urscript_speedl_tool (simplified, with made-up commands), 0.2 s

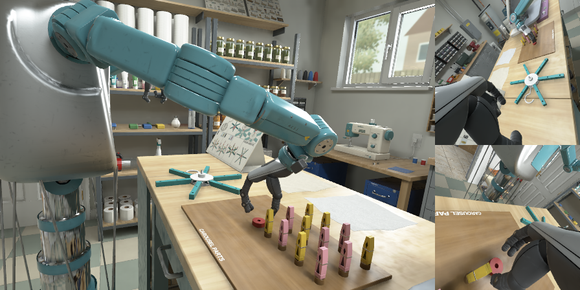R 117 266 582, 0 100 0, -80 0 60, 43, tips 15 17 124, 24 76 125, 7 76 125. L -263 40 1101, 0 100 0, -93 0 38, 36, tips 15 -12 112, 15 -82 113, 6 -44 74. Base. Camera 316, 1 19 98, 100 -5 0

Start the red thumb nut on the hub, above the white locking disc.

right: speedl(in_tool([0.000, 0.000, 0.010, 0.00, 0.00, 0.00]), a=5)
right: rq_move(140)
right: set_thumb([0.000, 0.000, 0.000])
right: set_index([0.000, 0.000, 0.000])
right: set_middle([0.000, 0.000, 0.000])
left: speedl(in_tool([0.000, 0.000, 0.000, 0.00, 0.00, 0.00]), a=5)
left: rq_move(160)
left: set_thumb([0.000, 0.000, 0.000])
left: set_index([0.000, 0.000, 0.000])
left: set_middle([0.000, 0.000, 0.000])
set_base([0.000, 0.000, 0.00])
